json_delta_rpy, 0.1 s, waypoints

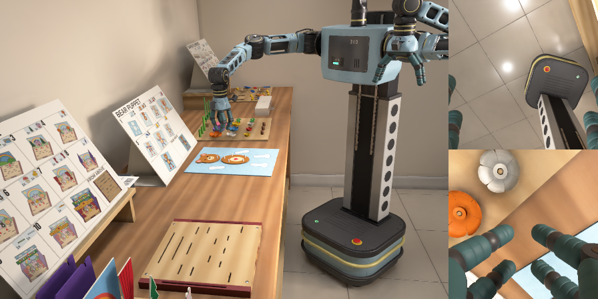R 600 -263 855, 1 -1 -100, -3 100 -1, 14, tips 19 -15 131, 19 15 131, -19 15 131, -19 -15 131. L 342 356 1086, 0 0 -100, 24 -97 0, 112, tips 19 66 131, 19 -66 131, -19 -66 131, -19 66 131. Base. Camera 1470 967 1343, -54 -76 -37, -80 60 -7

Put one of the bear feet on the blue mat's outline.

{"right": {"position": {"x": 0.0, "y": -0.2, "z": 0.0}, "rotation": {"roll": 0.3, "pitch": 0.5, "yaw": 0.0}, "thumb": {"thumb_x": 0.0, "thumb_y": -0.3, "thumb_z": 0.0}, "index": {"index_x": 0.0, "index_y": 0.8, "index_z": 0.1}, "middle": {"middle_x": 0.0, "middle_y": -0.4, "middle_z": -0.1}, "ring": {"ring_x": 0.0, "ring_y": -0.1, "ring_z": 0.0}}, "left": {"position": {"x": -0.2, "y": -1.1, "z": 0.4}, "rotation": {"roll": 0.1, "pitch": 0.0, "yaw": 0.0}}, "base": {"forward": -88.4, "left": -80.1, "turn_left": 0.0}}
